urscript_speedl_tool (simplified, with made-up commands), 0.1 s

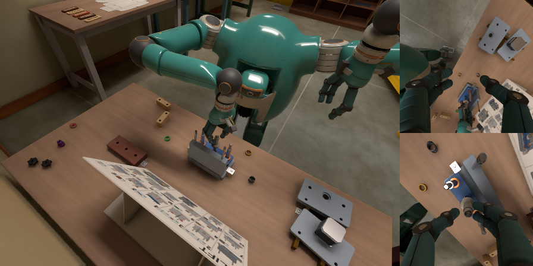R 94 540 454, -1 100 0, -92 -1 -40, 23, tips 0 -21 145, 12 19 147, -12 19 146. L 390 349 423, 0 100 1, -14 1 -99, 50, tips 0 34 146, 12 -33 147, -12 -33 146. Base. Camera 682, 4 75 66, 100 -6 0

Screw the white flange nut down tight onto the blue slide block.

right: speedl(in_tool([0.000, 0.000, 0.000, -0.01, 0.01, -2.07]), a=5)
right: rq_move(207)
right: set_thumb([0.000, 0.000, 0.000])
right: set_index([0.000, 0.000, 0.000])
right: set_middle([0.000, 0.000, 0.000])
left: speedl(in_tool([0.000, 0.000, 0.000, 0.00, 0.00, 0.00]), a=5)
left: rq_move(155)
left: set_thumb([0.000, 0.000, 0.000])
left: set_index([0.000, 0.000, 0.000])
left: set_middle([0.000, 0.000, 0.000])
set_base([0.000, 0.000, 0.00])
